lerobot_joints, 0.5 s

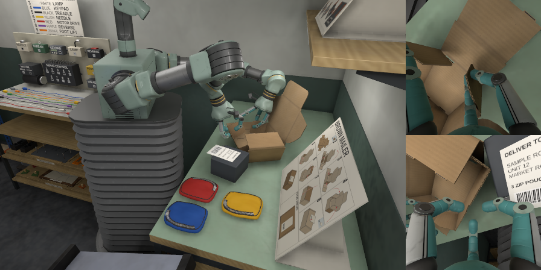R joints 116 19 -120 131 -129 74 89, 432 -61 111, 37 5 -93, -93 -8 -37, 36, tips 0 -26 133, 23 13 133, -22 13 132. L joints 87 13 -97 48 -114 119 69, 570 121 54, -34 -6 -94, 24 96 -15, 67, tips 0 1 144, 96 -56 129, -1 -12 145. Torso joints 310. Base. Camera 304 -1028 645, 1 87 -49, 100 -1 1
{"right_j1.pos": 115.6, "right_j2.pos": 19.2, "right_j3.pos": -120.4, "right_j4.pos": 130.5, "right_j5.pos": -129.3, "right_j6.pos": 74.4, "right_j7.pos": 89.3, "right_grip.pos": 25, "right_thumb_x.pos": 0.0, "right_thumb_y.pos": -26.2, "right_thumb_z.pos": 132.5, "right_index_x.pos": 22.5, "right_index_y.pos": 12.5, "right_index_z.pos": 132.6, "right_middle_x.pos": -22.3, "right_middle_y.pos": 12.6, "right_middle_z.pos": 132.3, "left_j1.pos": 87.1, "left_j2.pos": 12.7, "left_j3.pos": -96.7, "left_j4.pos": 47.7, "left_j5.pos": -113.7, "left_j6.pos": 119.5, "left_j7.pos": 69.1, "left_grip.pos": 47, "left_thumb_x.pos": 0.0, "left_thumb_y.pos": 1.5, "left_thumb_z.pos": 143.9, "left_index_x.pos": 96.3, "left_index_y.pos": -55.6, "left_index_z.pos": 128.5, "left_middle_x.pos": -1.1, "left_middle_y.pos": -12.2, "left_middle_z.pos": 145.5, "t1.pos": 309.8, "forward.pos": 0.0, "left.pos": 0.0, "turn_left.pos": 0.0}

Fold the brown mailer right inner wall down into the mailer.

{"right_j1.pos": 111.9, "right_j2.pos": 17.3, "right_j3.pos": -123.4, "right_j4.pos": 130.7, "right_j5.pos": -138.2, "right_j6.pos": 75.0, "right_j7.pos": 91.7, "right_grip.pos": 25, "right_thumb_x.pos": 0.0, "right_thumb_y.pos": -25.5, "right_thumb_z.pos": 132.9, "right_index_x.pos": 22.8, "right_index_y.pos": 12.6, "right_index_z.pos": 132.8, "right_middle_x.pos": -22.6, "right_middle_y.pos": 12.7, "right_middle_z.pos": 132.4, "left_j1.pos": 87.2, "left_j2.pos": 10.4, "left_j3.pos": -98.5, "left_j4.pos": 42.5, "left_j5.pos": -113.2, "left_j6.pos": 121.9, "left_j7.pos": 64.5, "left_grip.pos": 46, "left_thumb_x.pos": 0.0, "left_thumb_y.pos": -7.4, "left_thumb_z.pos": 138.7, "left_index_x.pos": 99.6, "left_index_y.pos": -57.5, "left_index_z.pos": 124.7, "left_middle_x.pos": 2.1, "left_middle_y.pos": 2.8, "left_middle_z.pos": 141.1, "t1.pos": 309.7, "forward.pos": 0.0, "left.pos": 0.1, "turn_left.pos": 0.0}
